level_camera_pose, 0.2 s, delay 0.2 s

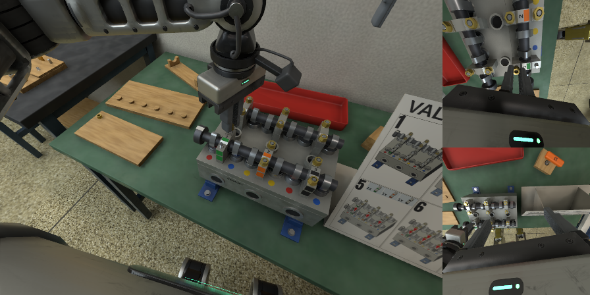R 279 112 296, 0 100 0, 97 0 -25, 110. L 19 288 276, 0 100 0, -72 0 -70, 12. Base. Head 14 53. Camera 470, 0 80 60, 100 0 0
R570528324500600500597500475110 L505572319500600500428500430012 B500500500 E500500

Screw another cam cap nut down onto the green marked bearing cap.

L505573319500600500428500430000
